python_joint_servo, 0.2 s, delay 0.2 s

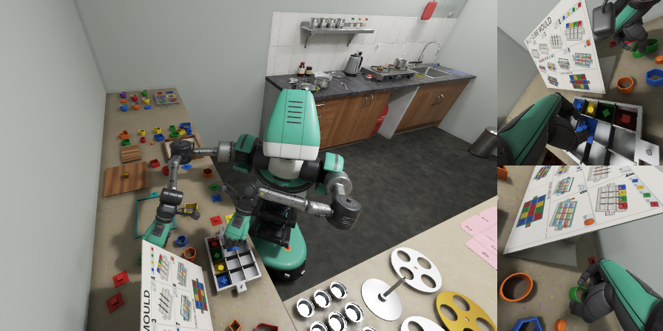R joints 119 66 -89 97 70 -71 26, 640 -348 67, -2 -19 -98, 100 6 -3, 19, tips 15 23 124, 15 70 125, 6 44 74, -10 40 66, -22 39 60. L joints 124 10 -87 96 68 -88 81, 537 -108 99, 0 0 -100, -100 10 0, 4, tips 15 -33 124, 16 -60 125, 7 -45 62, -10 -43 56, -22 -41 51. Torso joints 97. Base. Camera 966 44 854, -74 -20 -64, -31 95 7
right.servo_j([2.069, 1.156, -1.555, 1.699, 1.215, -1.247, 0.461])
right.gripper.move(0.019)
right.move_thumb(0.015, 0.023, 0.124)
right.move_index(0.015, 0.070, 0.125)
right.move_middle(0.006, 0.044, 0.074)
right.move_ring(-0.010, 0.040, 0.066)
right.move_little(-0.022, 0.039, 0.060)
left.servo_j([2.163, 0.173, -1.515, 1.676, 1.189, -1.537, 1.410])
left.gripper.move(0.004)
left.move_thumb(0.015, -0.033, 0.124)
left.move_index(0.016, -0.060, 0.125)
left.move_middle(0.007, -0.045, 0.062)
left.move_ring(-0.010, -0.043, 0.056)
left.move_little(-0.022, -0.041, 0.051)
torso.move(0.097)
base.move(0.000, 0.000, 0.000)

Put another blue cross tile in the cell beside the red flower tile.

right.servo_j([2.030, 0.987, -1.528, 1.189, 1.409, -1.106, 0.053])
right.move_middle(0.006, 0.044, 0.075)
right.move_ring(-0.010, 0.041, 0.066)
right.move_little(-0.021, 0.039, 0.060)
left.servo_j([2.139, 0.068, -1.564, 1.731, 1.154, -1.539, 1.556])
left.gripper.move(0.000)
left.move_thumb(0.017, -0.044, 0.121)
left.move_index(0.017, -0.049, 0.122)
left.move_middle(0.007, -0.045, 0.063)
